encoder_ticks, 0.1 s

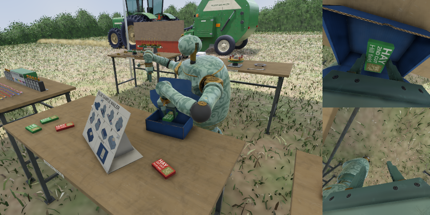R joints 150 97 -108 129 -138 147 -24, 355 -428 165, 1 -1 -100, 1 -100 1, 60. L joints 102 55 -80 134 -105 104 93, 362 158 97, -23 -22 -95, 73 -69 -1, 58. Torso joints 176. Base. Camera 680 1129 623, -24 -88 -42, -96 28 -4
3754,3151,817,3517,482,3717,1771,60,3204,2671,1142,3571,853,3233,3111,58,176,0,0,2048

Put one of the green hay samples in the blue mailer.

3754,3151,817,3517,481,3717,1770,60,3148,2663,1109,3571,795,3184,3137,55,176,0,0,2048
